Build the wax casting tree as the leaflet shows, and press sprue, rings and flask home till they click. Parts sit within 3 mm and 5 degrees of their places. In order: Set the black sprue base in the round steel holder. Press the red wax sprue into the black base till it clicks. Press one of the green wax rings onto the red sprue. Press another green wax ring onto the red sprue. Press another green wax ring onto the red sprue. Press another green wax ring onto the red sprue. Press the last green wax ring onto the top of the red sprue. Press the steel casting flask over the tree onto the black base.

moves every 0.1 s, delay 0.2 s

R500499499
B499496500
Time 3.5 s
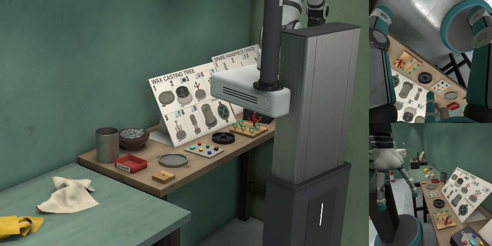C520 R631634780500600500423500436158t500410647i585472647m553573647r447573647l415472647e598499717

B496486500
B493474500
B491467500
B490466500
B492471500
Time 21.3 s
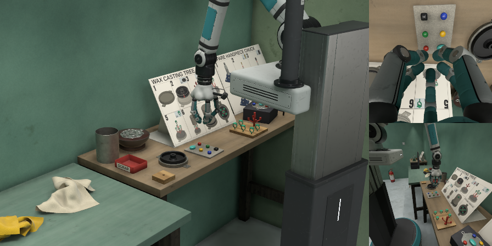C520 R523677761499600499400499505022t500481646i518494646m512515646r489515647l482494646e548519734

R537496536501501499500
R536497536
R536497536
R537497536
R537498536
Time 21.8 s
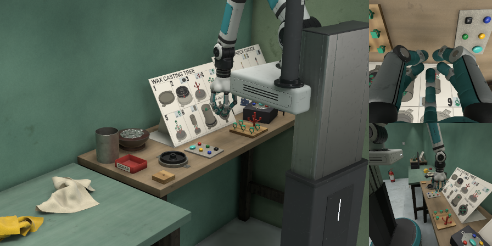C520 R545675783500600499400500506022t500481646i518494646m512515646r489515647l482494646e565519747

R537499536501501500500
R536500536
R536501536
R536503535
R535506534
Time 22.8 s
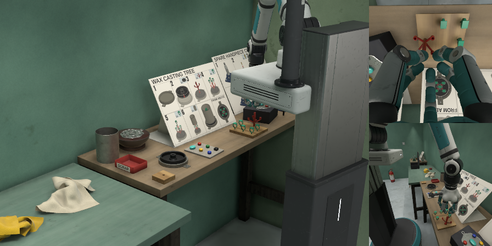C520 R580680819499600499400499507022t500481646i518494646m512515646r489515647l481494646e587532764

R501504500
hold
hold
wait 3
R499499499
hold
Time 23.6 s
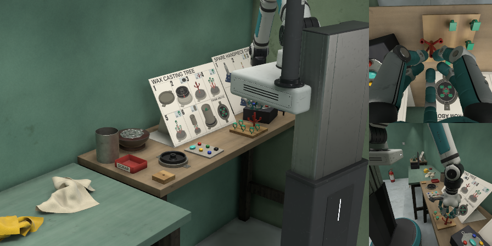C520 R581683820499600500400499508022t500481646i518494646m512515646r489515647l481494646e588534765

hold
hold
R500504498500499500500
R500509497500498499500
R500515497
R500518498
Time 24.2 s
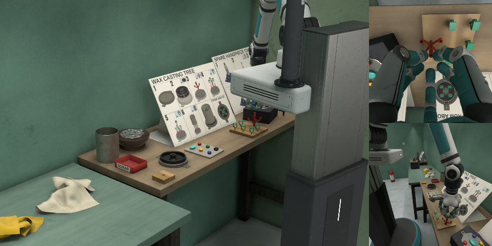C520 R581683820499600500400499507022t500481646i518494646m512515646r489515647l481494646e588535765

R501515499
R501509499t500501500i499500500m499500500r501498500l501500500
R500504499t500505500i496501500m497497500r503496500l504501500
R500502499r503496500
Rt500505500i496502500m497496500r503495500l504502500
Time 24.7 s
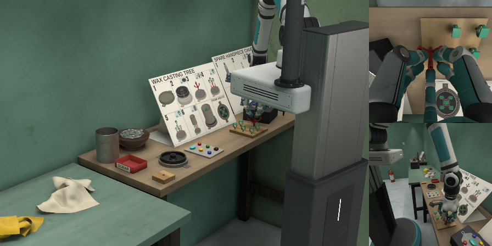C520 R581691819500600500400500506022t500481646i518494646m512515646r489515647l482494646e587541768

Rt500505500i496502500m497496500r503496499l504502500
Ri496502500m497496500l504502500
Rt500501499i499500499m499499499l501500499
Rt500507495i489503493m493491493r508489493l511503493
Rt500512493i484505489m490486489r511484489l517505489
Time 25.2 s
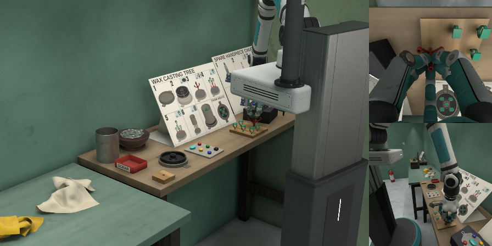C520 R581692819500600500400500506009t500488647i513496647m508511647r493510647l487496647e587541768

Rt500510495i487504492m492489492r509487491l514505492
Rt500513493i484506490m490487490r511485488l515505491
R500498499t500513492r511484487l515505490
R500493499
R499487497t500512493i485505490m491487490r510485488l514504491
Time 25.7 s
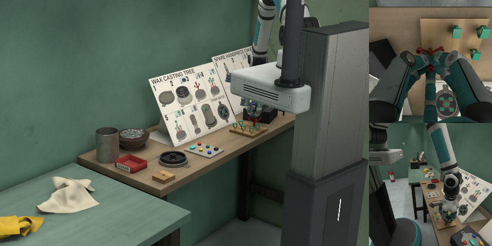C520 R581692820500600500400500506003t500490646i510497645m506508645r495507646l491497645e587541768

R492480491
R484475482t500511493i486505491m492487491r510486489l513504491
R474476472m492488491
R467481465499500500500l513504492
R464486462
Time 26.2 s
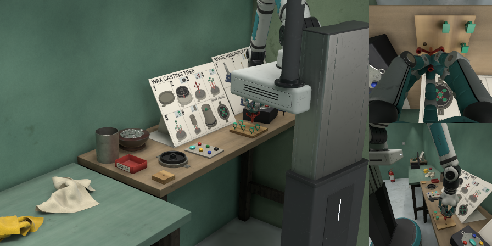C520 R576683814500600500400500506003t500490646i510497645m506508645r495507646l491497645e583531762

R463489462t500512493i484506490m491486490r511484488l514505491
R463491461t500513492i484506489m491486489r511484487l515505489
R464493461500501500500l515505490
R464494461m491487490r511485488
R463494461t500512493i485505490l514504491
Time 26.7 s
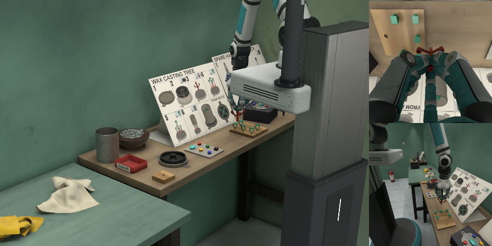C520 R557677796501600500400501506003t500490646i510497645m506508645r495507646l491497645e573523753

R463495461499501501500
R463496461
R463496461
R463497461499500500500m492488491r510485488l513504491
R464498462
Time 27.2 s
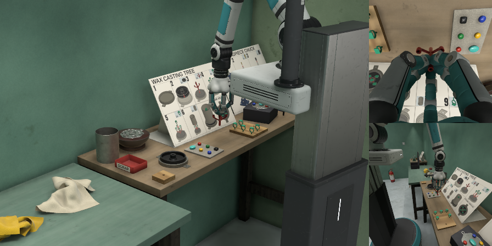C520 R534674772501600500400501508003t500490646i510497645m506508645r495508646l491497645e556517739

R464498462t500511493i486505491r510486489
R464498461
R464499461499501501500m493488492
R464501462
R464503462m493488491
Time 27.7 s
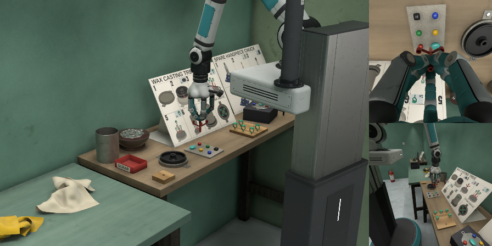C520 R514673750501600500400502508003t500490646i510497645m506508645r495508646l491497645e544517725

R465506464
R468509467500501500500
R476513474
R484515482
R492513491
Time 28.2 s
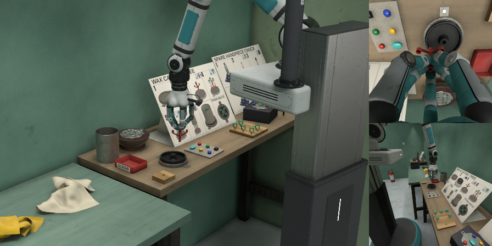C520 R494677731502600500400502510003t500490646i510497645m506508645r495508646l491497644e532523714

R498510497i486506490m492488491r510485488
R501505500
R502502500
R501500500
hold
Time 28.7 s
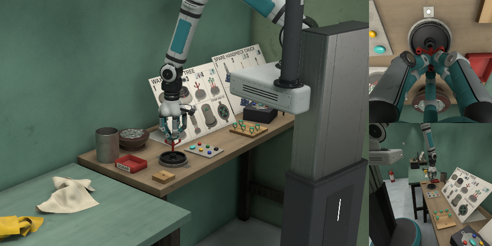C520 R491683727502600499400502510003t500490646i510497645m506508645r495507646l491497644e529527713

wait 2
Rt501512492i485506490
hold
R503499501
Ri484506489m492487490r511484487l514504490
Rt501513492m491486490l515504490
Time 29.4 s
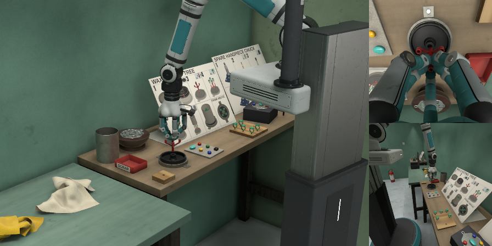C520 R491683727501600499400502510003t500490645i510497645m506508645r495507646l491497644e528527713

Ri483506488m491486489r512483486
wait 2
R501501500
R501503501499501501500
R501506501
R501509501
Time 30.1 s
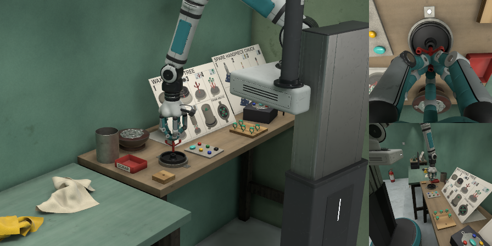C520 R491684727501600499401501510003t500490645i510497645m506508645r495507646l491497644e528528714

R501509500
R501507500
R501504500
R501502500
hold
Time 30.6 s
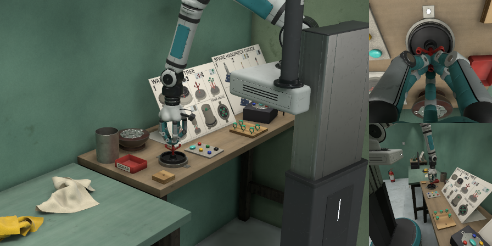C520 R491689728501600498401501510003t500490645i510497645m506508645r495507646l491497644e526531715

hold
hold
R502502500
R502505500
R501506500
R501509500
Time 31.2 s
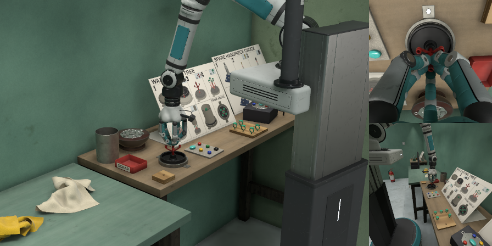C520 R491689728501600498401501510003t500490645i510497645m506508645r495507646l491497644e526532715

R501511500
R501513500i482506488m489485488l517506488
Rr512483486
Rt500514491i481507487m488484487r513482485l518507487
Rt500515491
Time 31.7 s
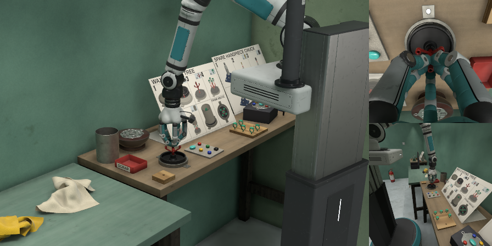C520 R491690728500600498401500510002t500490645i510496644m506507644r495507645l492497644e525533716

Ri480507486m488484486
Rt500515490m488483486r514482484l519507486
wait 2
R502507500t500516490i479508485m487483485r514481483l520507485
R502503500t500513493i483506489m490486489r511485488l516506489
R502501500t500504498i494502497m496495497r504494497l506502497
R502500500t500500499i500500499m500500499r500500499l500500499
R501500500t500500499i500500499m500500499r500500499l500500499
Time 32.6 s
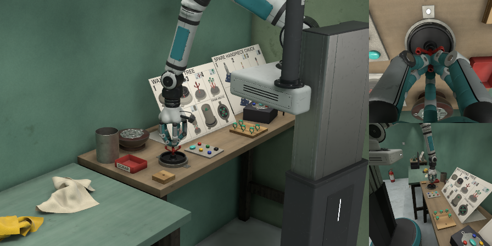C520 R491690728501600498401501510003t500490645i510496645m506507644r495507645l491497644e525533716

R501500500t500500499i500500499m500500499r500500499l500500499
Rt500500499i500500499m500501500r500501500l499500500
Rt500498500i502500500m501502500r498502500l498500500
Rt500496500i503499500m502503500r497503500l496499500
Ri503499500r498502500
Rr499502500l499500500
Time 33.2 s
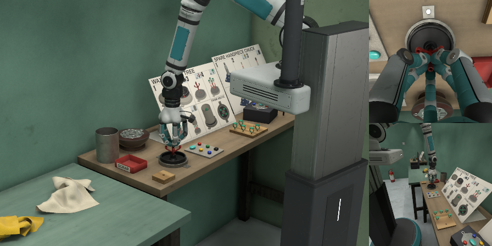C520 R491690728501600498401501510009t500486645i513495645m507510644r493509645l489496644e526532715

Rt500498500i502500501m501502501r498504500l498500501
Rt500498501i502500502m502503502r498504501l497499502
R502494500i502500502l496499502
R502486500t500497501i503499501m503504501r497504501l495499501
R503475501500502500500l496499501
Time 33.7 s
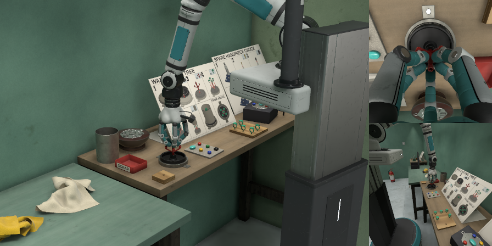C520 R491690728501600498401501510018t500482646i517494646m510513646r490514646l485495645e526532715

R506466503500504500500i503499500
R513460509500507500500t500499500
R521459516500511499500i501500500
R530466523500516499500
R535476527500520499500
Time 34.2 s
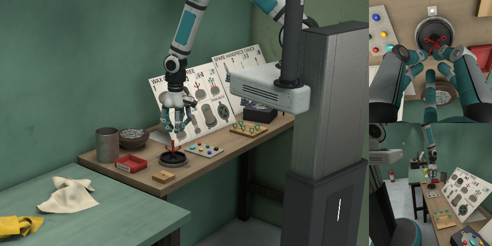C520 R495673731500600498402501519026t500479646i520493646m512517646r488517646l480494647e534521714

R539486530499524499500
R540492531499527499500
R541498532500529499500
R542501532500529498500
R542504531500529498500
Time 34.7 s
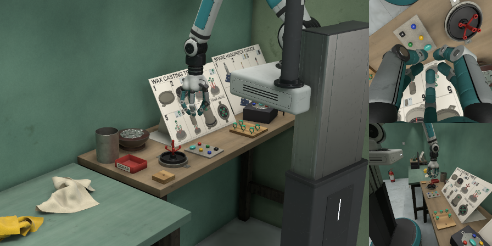C520 R515664746501600497419502559026t500479646i520493646m512517646r488517646l480494647e550510721

R541507531500529499500
R541509531500528499500
R541509532500528499500
R541510532500529499500
R541511531499529499500
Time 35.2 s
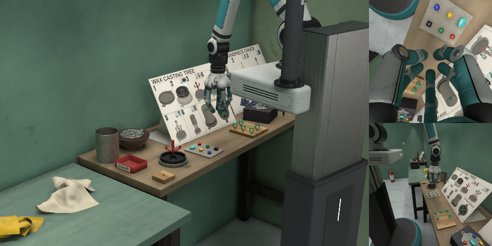C520 R539668766500600495468505595026t500479646i520493646m512517646r488517646l480494647e562512736

R540512531499528499500
R540513531500528499500
R540515530500529499500
R539516529500528500500
R536518527500525500500
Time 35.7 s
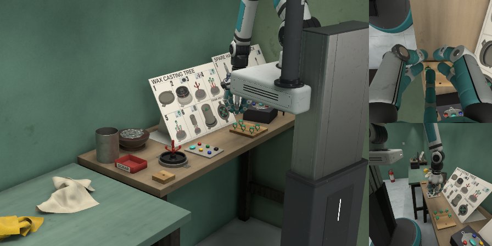C520 R561675783498600493523507597026t500479646i520493646m512517646r488517646l480494647e575519751

R533520525500523500500
R525520519500519500500
R517519513500514499500
R510514506500509499500
R504509502500505500500
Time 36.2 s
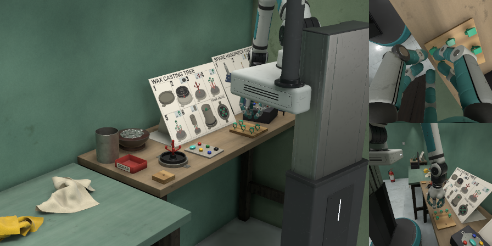C520 R576685795495600493557509582026t500479646i520493646m512517646r488517646l480494647e584527760

R501505500501503500500
R500502499501501500500
hold
R501500499
hold
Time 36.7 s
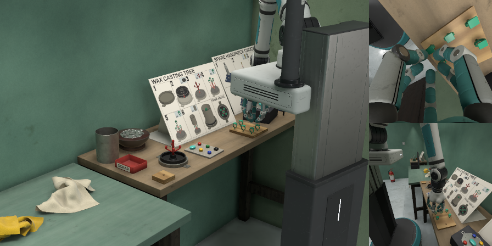C520 R577689796495600494563508577026t500479646i520493646m512517646r488517646l480494647e586532763

hold
R500499499
hold
R499499498
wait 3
R498504499500501500500
R496509498500502500500
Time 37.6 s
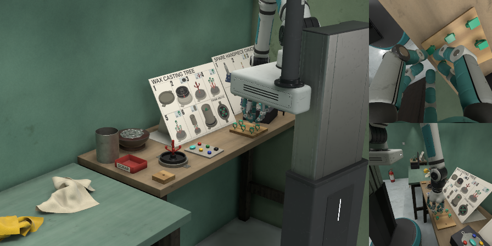C520 R577689796495600494563508577026t500479646i520493646m512517646r488517646l480494647e586532763

R497514498500502500500
R498516499
R499514499
R500509499t500501500i499500500m499499500r501499500l502501500
R500504499t500504500i496502500m497497500r503496500l505502500
